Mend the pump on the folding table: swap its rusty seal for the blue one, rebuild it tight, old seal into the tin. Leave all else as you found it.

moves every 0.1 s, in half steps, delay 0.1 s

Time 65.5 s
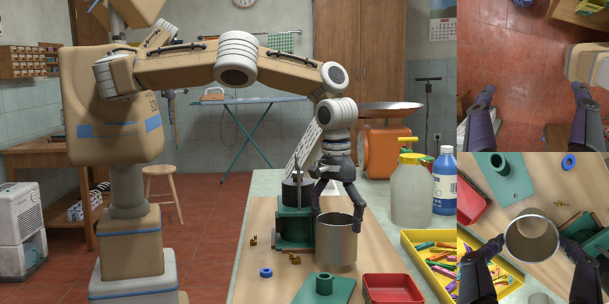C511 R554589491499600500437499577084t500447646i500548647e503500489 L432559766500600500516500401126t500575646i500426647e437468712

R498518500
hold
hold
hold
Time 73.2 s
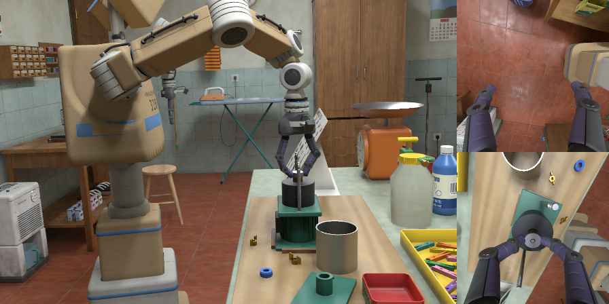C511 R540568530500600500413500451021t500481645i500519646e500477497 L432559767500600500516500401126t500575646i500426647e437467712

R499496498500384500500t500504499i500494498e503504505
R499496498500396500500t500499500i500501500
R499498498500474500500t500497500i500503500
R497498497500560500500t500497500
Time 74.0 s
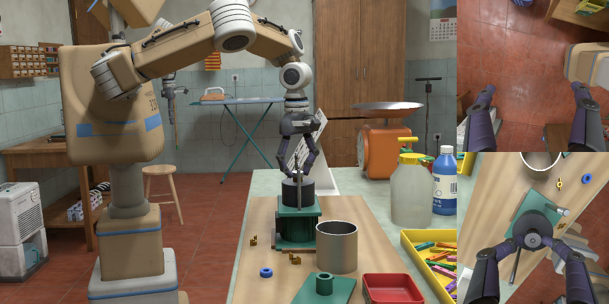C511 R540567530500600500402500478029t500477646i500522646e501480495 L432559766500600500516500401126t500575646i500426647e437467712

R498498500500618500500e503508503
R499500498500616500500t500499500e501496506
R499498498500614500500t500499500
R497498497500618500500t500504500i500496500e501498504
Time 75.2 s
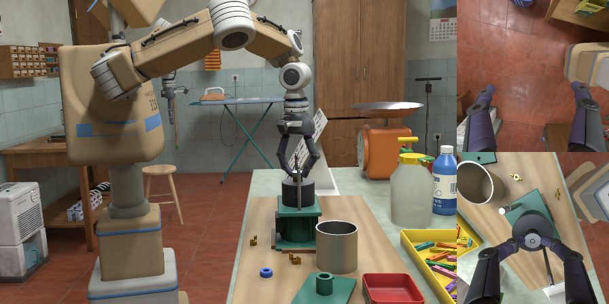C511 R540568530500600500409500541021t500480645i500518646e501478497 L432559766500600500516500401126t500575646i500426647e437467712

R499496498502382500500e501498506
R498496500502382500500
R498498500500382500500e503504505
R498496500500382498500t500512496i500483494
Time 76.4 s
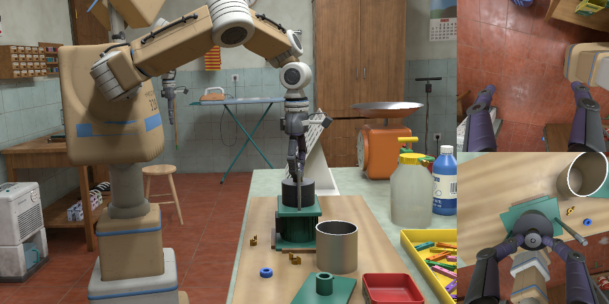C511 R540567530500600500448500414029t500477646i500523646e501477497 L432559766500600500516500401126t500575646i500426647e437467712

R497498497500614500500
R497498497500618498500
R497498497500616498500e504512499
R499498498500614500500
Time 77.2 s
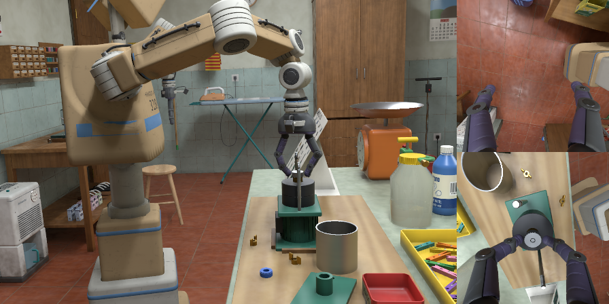C511 R540567530500600500418500558032t500475646i500524646e501481495 L432559767500600500516500401126t500575646i500426647e437467712

R497498497500616500500e501500504
R497498497500602500500t500504500i500496500e501500504
R499498498500524500500t500501500
R498498500500442500500t500505498i500491497
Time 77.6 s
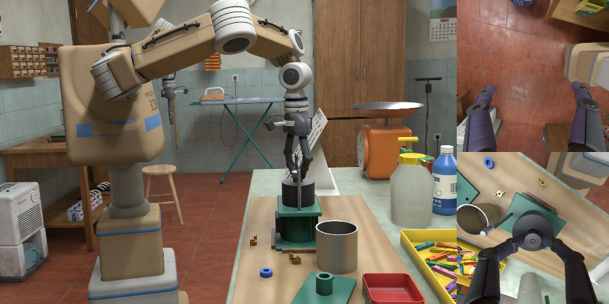C511 R540567530500600500463500593025t500479646i500521647e501480495 L432559766500600500516500401126t500575646i500426647e437467712

R498498500502394500500t500512496i500482493
R497496497502386500500t500515494i500479491
R497496497500382500500
R499496498500380500500t500516494i500478491
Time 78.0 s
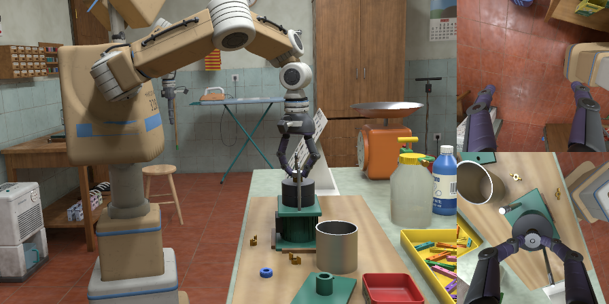C511 R540568530500600500409500541022t500480645i500518646e501478496 L432559766500600500516500401126t500575646i500426647e437467712

R499496498500382500500e501498506
R499496498500384498500
R497496497500384500500e501502502
R497496497500384500500t500511496i500483494
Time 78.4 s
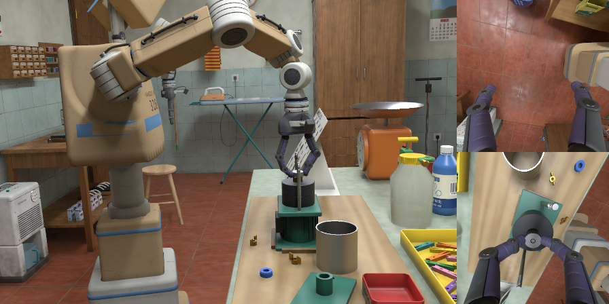C511 R540567530500600500408500460021t500481645i500519646e500477497 L432559766500600500516500401126t500575646i500426647e437467712

R499496498502384500500t500504499i500494498e503504505
R499496498502396500500t500499500i500501500
R499498498500476500500t500497500i500503500
R497498497500560500500
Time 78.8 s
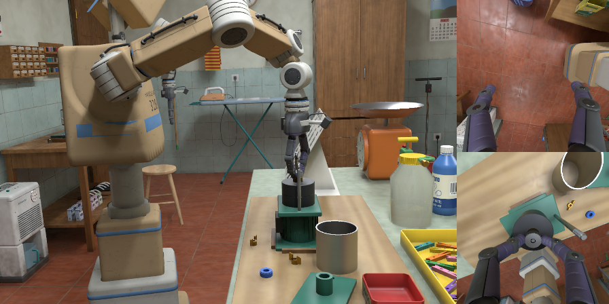C511 R540567530499600500445500416026t500479646i500521646e500477497 L432559766500600500516500401126t500575646i500426647e437467712

R497498497500604500500
R497498497500616500500e505514497
R499498498500616500500t500499500i500501500
R498498500500618500500i500502500
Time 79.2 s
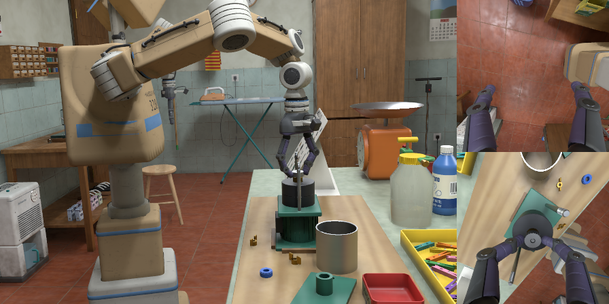C511 R540567530500600501402500478028t500477646i500522646e501480495 L432559766500600500516500401126t500575646i500426647e437467712

R497500497498618500500t500498500e503508503
R497498497500618500500e501496506
R499498498500616500500
R499498498500616500500t500504500i500496500e502500507
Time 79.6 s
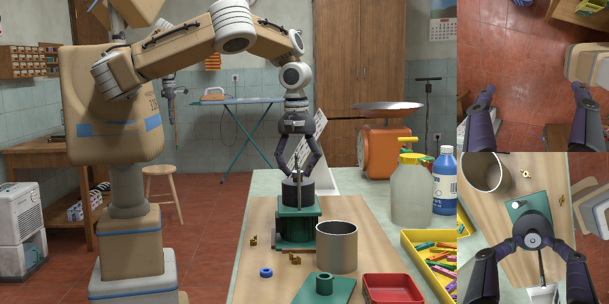C511 R540567530500600500418500558032t500475646i500524646e501481495 L432559767500600500516500401126t500575646i500426647e437467712

R497498497500616500500
R496498499500602500500i500496500e501496506
R497498497500526500500t500501500
R499496498500440500500t500506498i500491497
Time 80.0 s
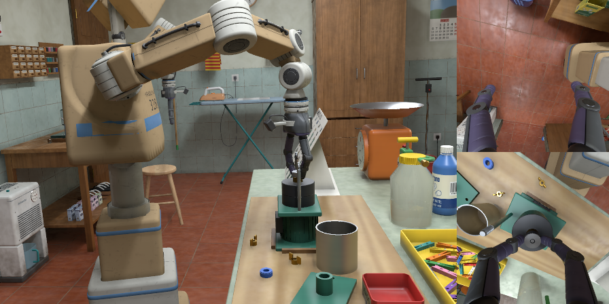C511 R540567530500600500464500593025t500478646i500520646e501480495 L432559766500600500516500401126t500575646i500426647e437467712

R499496498500392500500t500512496i500482493
R499498498500384500500t500515494i500479491
R499498498502382500500
R499498498502384500500t500515494i500478491
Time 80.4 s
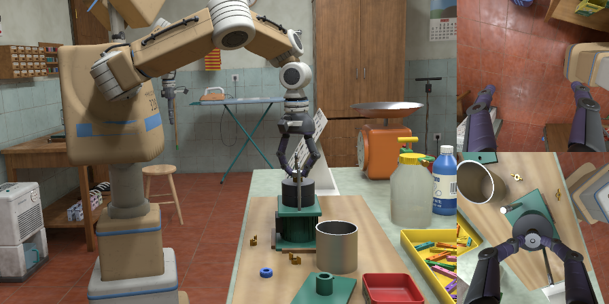C511 R540567530500600500408500540022t500481645i500519645e501477497 L432559766500600500516500401126t500575646i500426647e437467712

R496496499500384500500t500515495e501498506
R496496499500382498500e503506503
R499498498500384500500
R499498498500384500500t500511496i500483494e501498506
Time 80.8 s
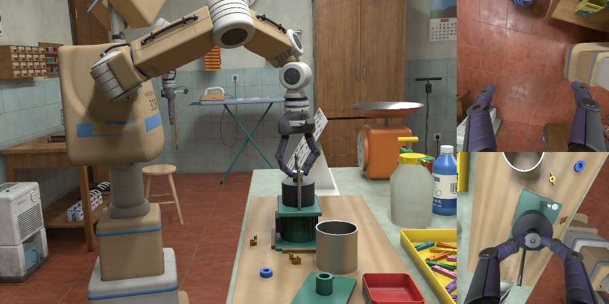C511 R540567530500600500408500460021t500481645i500519646e500477497 L432559766500600500516500401126t500575646i500426647e437467712

R498496500500382500500t500504499i500494499e503504505
R499498498502400500500t500499500i500501500
R499498498502474500500t500496500i500502500
R497498497500560500500i500502499
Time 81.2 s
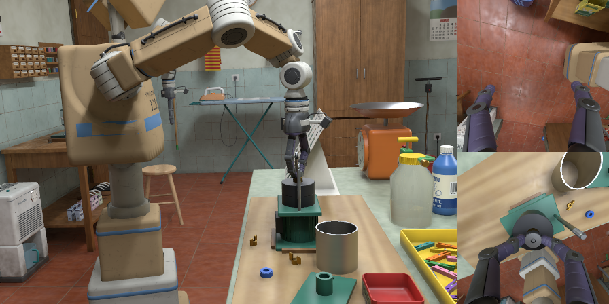C511 R540567530499600500446500416026t500479646i500521646e500477497 L432559766500600500516500401126t500575646i500426647e437467712

R497498497500606500500
R497500497500618500500
R499498498500616500500e504514499
R499498498498616500500i500501500
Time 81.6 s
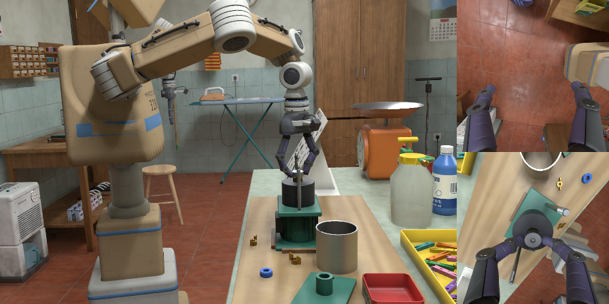C511 R540567530500600501402500479029t500477646i500522646e501481495 L432559766500600500516500401126t500575646i500426647e437467712

R497498497498616500500t500499501i500502501e502500507
R497498497500618500500e501498504
R499498498500616498500t500499500e501496506
R497498497500614500500t500505500i500496501
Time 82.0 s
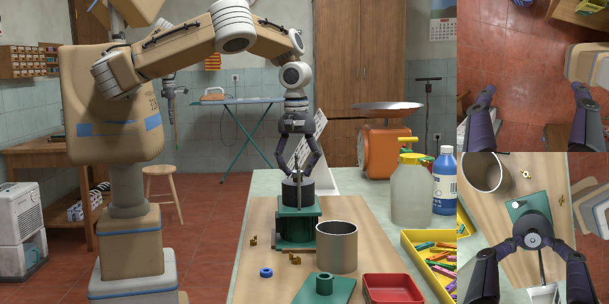C511 R540567530500600500418500557032t500476646i500524646e501480495 L432559767500600500516500401126t500575646i500426647e437467712

R497498497500616500500i500495500e501500504
R499498498502610500500t500502500i500498500e501496506
R498498500500572500500t500504498i500494498
R496498499500530500500t500509496i500486494
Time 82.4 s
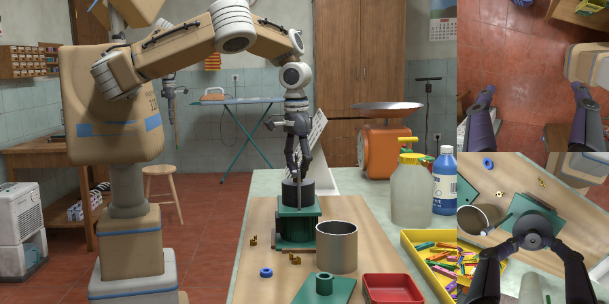C511 R540567530500600500475500597025t500479646i500521647e501480495 L432559766500600500516500401126t500575646i500426647e437467712

Rt500515494i500478491
Rt500515494
Rt500516494i500479491
hold
hold
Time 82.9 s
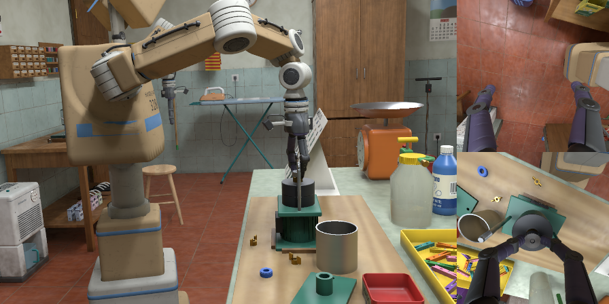C511 R540567530500600500477500597022t500480645i500518645e501480495 L432559766500600500516500401126t500575646i500426647e437467712

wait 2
R496496499500454500500
R496494499500408500500
R496494499500384500500
R497496497502386500500
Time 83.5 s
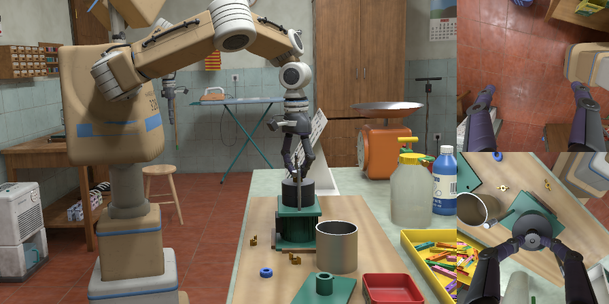C511 R540567530500600500433500574021t500480645i500518645e501479496 L432559766500600500516500401126t500575646i500426647e437467712

R497496497502382500500
R498496500500380500500
R498496500500384500500e502502507
R498494500500384500500
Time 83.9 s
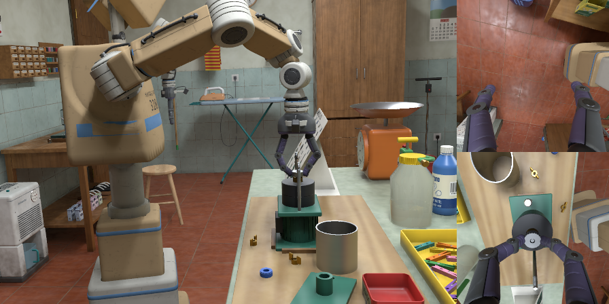C511 R540567530499600500401499490021t500480645i500518645e500477497 L432559766500600500516500401126t500575646i500426647e437467712

R499496498502384500500e501502502
R498496500500384500500t500512496i500484494
R496496499500382498500t500504499i500494499e502504500
R496496499500400498500t500499500i500501500
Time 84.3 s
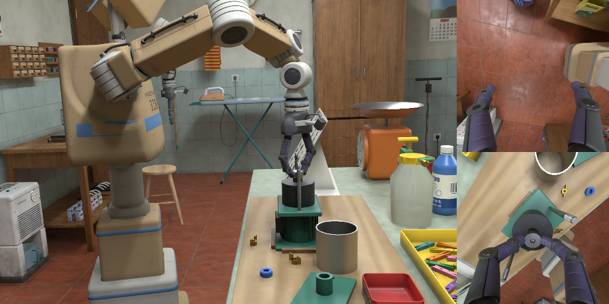C511 R539567530500600500439500421023t500480646i500520646e500476497 L432559767500600500516500401126t500575646i500426647e437467712

R499496498502474500500t500496500i500502500
R499498498500558500500i500502499
R499498498500606500500t500498500
R497498495500616500500e504512499
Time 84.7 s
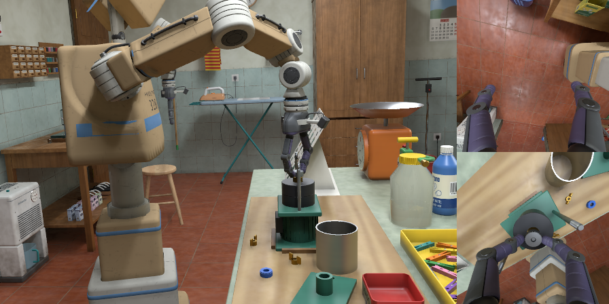C511 R540567530500600500420500440029t500477646i500522646e501478496 L432559767500600500516500401126t500575646i500426647e437467712

R497498495500620500500
R497498497500618500500t500499500i500501500
R497500497500618500500i500502501e505512503
R499498498500616500500e501500504
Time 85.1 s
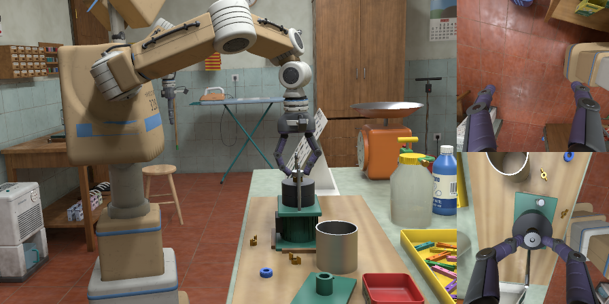C511 R539567530500600500402500520030t500476646i500523646e501481495 L432559766500600500516500401126t500575646i500426647e437467712

R499498498500616500500
R499498498500616500500t500504500i500496500e501498506
R497500497500616500500
R497498497500604500500t500504500i500495500e500492508
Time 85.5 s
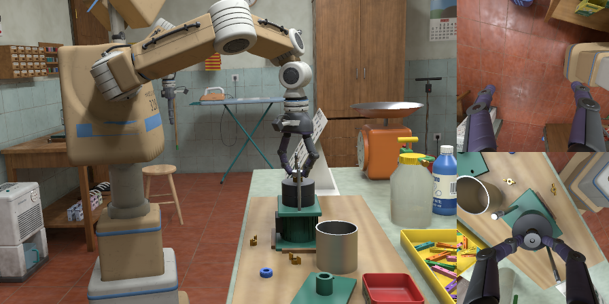C511 R540567530500600500448500585026t500478646i500521646e501481495 L432559766500600500516500401126t500575646i500426647e437467712

R496498499500526500500t500501499i500497499
R498496500500440500500t500507497i500489496
R498496500500392500500t500513495i500481492
R499498498502384500500t500515494i500480491
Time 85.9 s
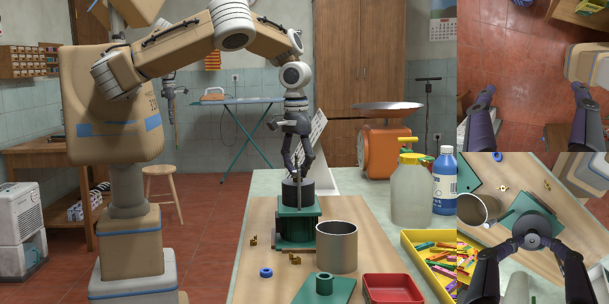C511 R539567530500600500432500574022t500479645i500518645e501478496 L432559766500600500516500401126t500575646i500426647e437467712

R499496498502384500500t500516495i500480492
R499496498500382500500e499496504
R498496500500382498500i500479492
R498496500500384500500i500479491e501502502
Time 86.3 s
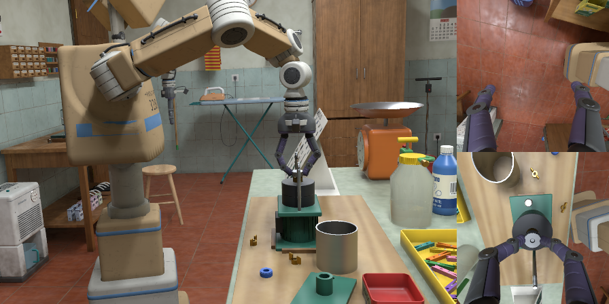C511 R540567530500600500400500500021t500480645i500518646e500477497 L432559766500600500516500401126t500575646i500426647e437467712

R496496499500384500500
R496498499500386500500t500511496i500483494e501500504
R496498499502384500500t500504499i500494499e503504505
R496498499502398500500t500499500i500501500
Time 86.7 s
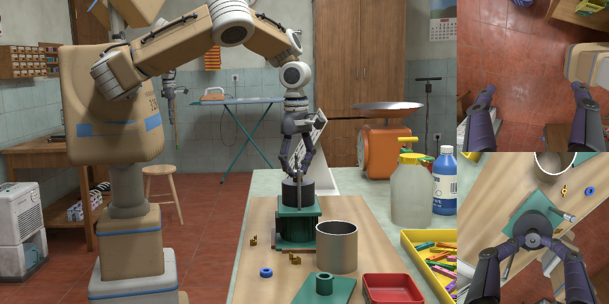C511 R540567530500600500432500427022t500480646i500519646e500476497 L432559766500600500516500401126t500575646i500426647e437467712

R496498499500474500500t500497500i500503500
R499498498500560500500t500497500
R499498498500606500500
R499498496500616500500
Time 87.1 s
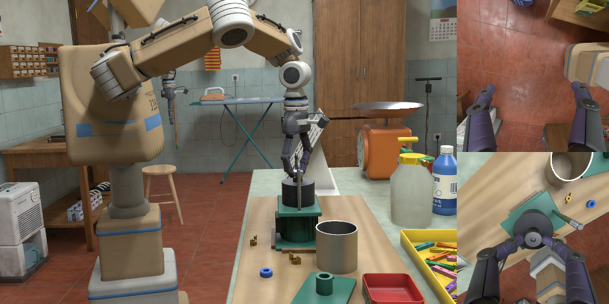C511 R540567530500600500414500450029t500477646i500522646e501478496 L432559767500600500516500401126t500575646i500426647e437467712

R497498495500616500500
R497500497500618500500t500499500i500501500e504510501
R497498497500616500500i500502500e501496506
R498498500500616500500t500499500
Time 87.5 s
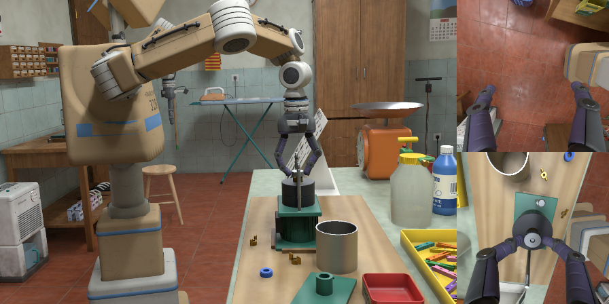C511 R539567530500600500402500521030t500476646i500523646e501480495 L432559766500600500516500401126t500575646i500426647e437467712

R499498498500614500500t500499500e503506505
R497498497500614500500t500504500i500496500e502500507
R497498497500616500500
R497498497500600500500t500504500i500496500e501496506
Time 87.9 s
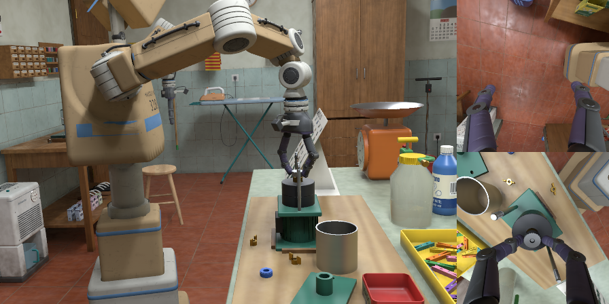C511 R540567530500600500448500585027t500478646i500521646e501481495 L432559766500600500516500401126t500575646i500426647e437467712

R497498497500526500500t500502499i500498499
R498496500500440500500t500506498i500491497
R498496500500392500500t500512495i500482493
R499498498500382500500t500515494i500480492
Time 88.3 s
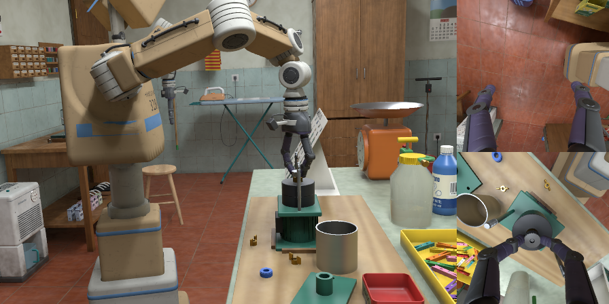C511 R539567530500600500433500574022t500479645i500518645e501478496 L432559766500600500516500401126t500575646i500426647e437467712

R499498498502382500500t500517494i500479492
R498498500502386500500t500516494
R498496500500384500500e501500504
R498496500500382498500i500479491
